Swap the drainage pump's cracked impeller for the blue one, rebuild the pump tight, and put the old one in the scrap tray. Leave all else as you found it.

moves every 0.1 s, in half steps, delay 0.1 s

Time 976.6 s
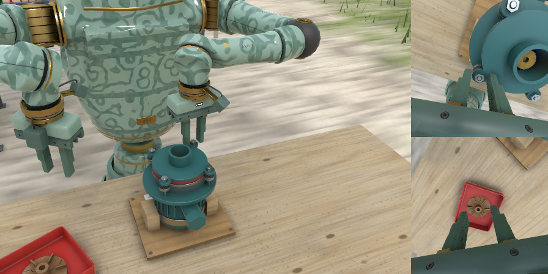C535 R428619391500600500596500473036e359564413 L492631433500600500419500441026e555576468

L501498502499390503500
L501498502498392501500
L500498500500392500500
L500500500501392502500
L500500500501390502500
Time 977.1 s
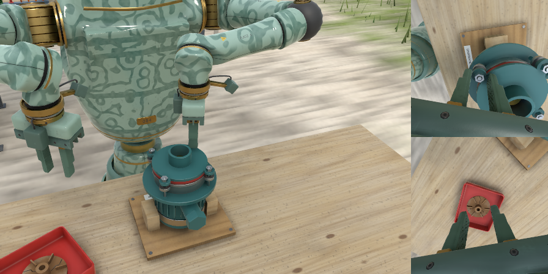C535 R428619391500600500596500473036e359564413 L492631433500600499501499400026e554565469

L499498503501392502500
L499498503499392503500
L499498503499392503500
L501498502501398502500
L500498500500438500500
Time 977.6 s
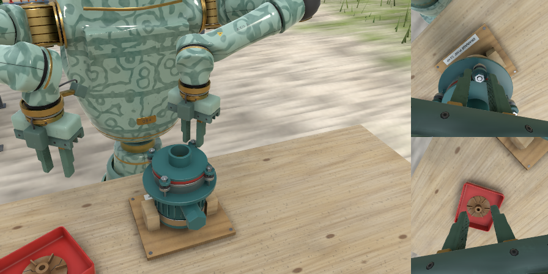C535 R428619391500600500596500473036e359564413 L492631433500600499587500451026e550554470

L500500500500480500500
hold
hold
L501498502500500500474
L501498502500508500500
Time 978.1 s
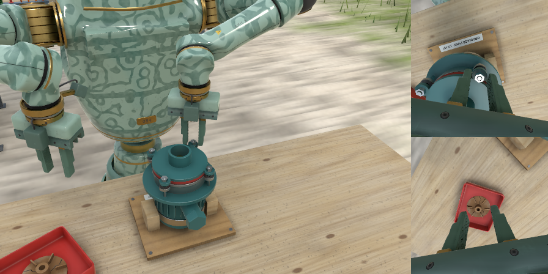C535 R428619391500600500596500474036e359564413 L492631433500600500599500487026e549551471

L500498500500546500500
L500498500499586498500
L500498500499604498500
L500498500499610498500
L500498500499608498500
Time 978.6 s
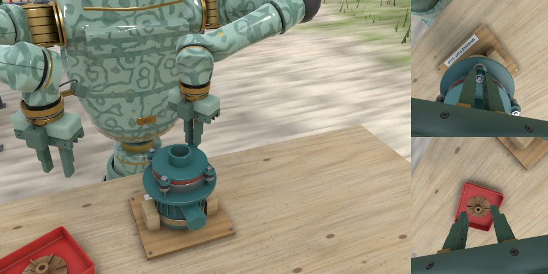C535 R428619391500600500596500473036e359564413 L492631433500600500584500446012e552557470

L500498500499608498500
L500498500499608498500
L500498500499608498500
L500498500499608498500
L500498500499608498500e505548496
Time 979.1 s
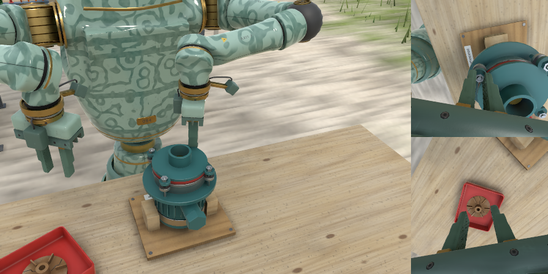C535 R428619391500600500596500473036e359564413 L492631433500600500487500401012e554568469

L500498500499606498500
L500498500499610498500
L500498500499610498500
L500498500500606500500
L500498500500608500500
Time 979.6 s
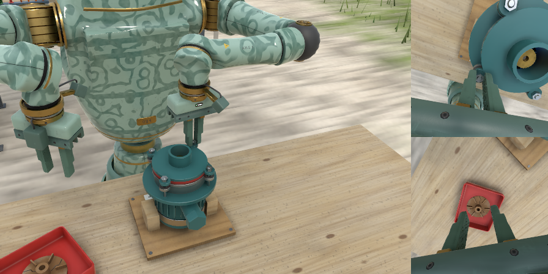C535 R428619391500600500596500474036e359564413 L492631433500600500408500461012e555580468

L500498500499608498500
L500498500499608498500
L500498500499608498500e491546499
L501500502500608500500
L501500502500608500500
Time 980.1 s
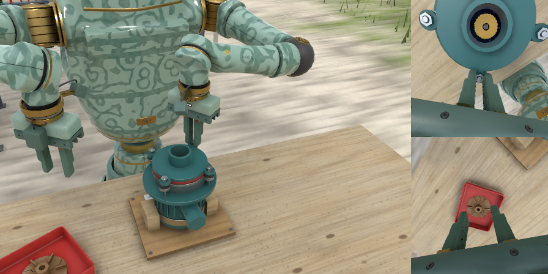C535 R428619391500600500596500473036e359565413 L492631433500600500419500559012e553591468

L501500502500610500500
L499500503499600498500
L499500503499562498500
L499500503500522500500
hold
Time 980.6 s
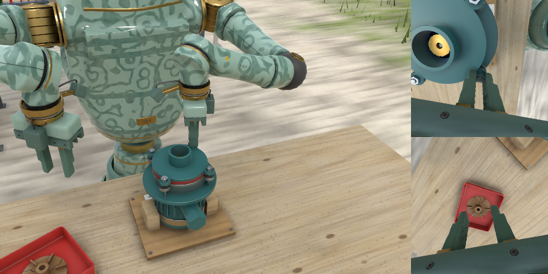C535 R428619391500600500596500474036e359565413 L492631432500600500493500600012e551599468

hold
L501500502500502500514
hold
hold
L498498501
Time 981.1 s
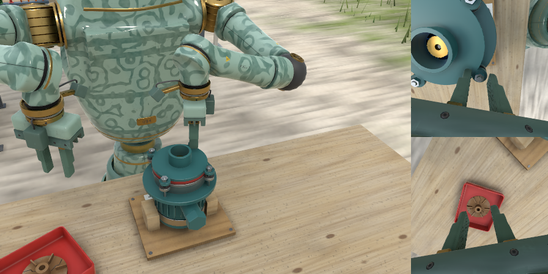C535 R428619391500600500596500473036e359565413 L492631433500600500495500600026e551599468

L498484501500498500500
L498458501500494500500
L491448497500472500500e497448486
L478460492501432502500e488446483
L469478489501404502500
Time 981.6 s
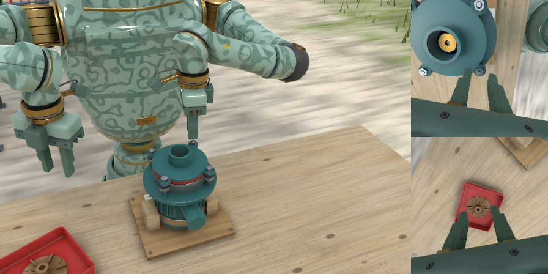C535 R428619391500600500596500473036e359565413 L491623432500600500479500598026e551592466

L465490489498392501500
L464496487498388501500
L464498487499388503500
L465500489499388503500e475458487
L465500489499390503500e470460487
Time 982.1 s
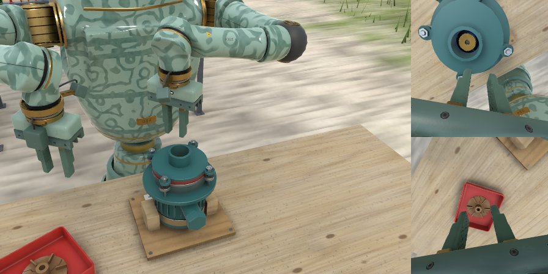C535 R428619391500600500596500473036e359564413 L481621428500600500405500532026e545577461

L464498487499388503500e469452489
L464498487501388502500e465450491
L465498489501390502500e463456491
L467502490498396501500
L474516492498416501500
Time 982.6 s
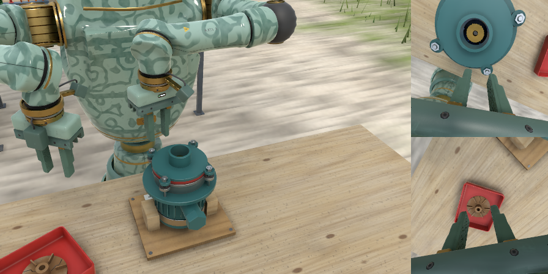C535 R428619391500600500596500473036e359564413 L471622424500600500426500433026e536565458

L485538494500452500500
L495544497500480500500
L498534501
L499518503
hold
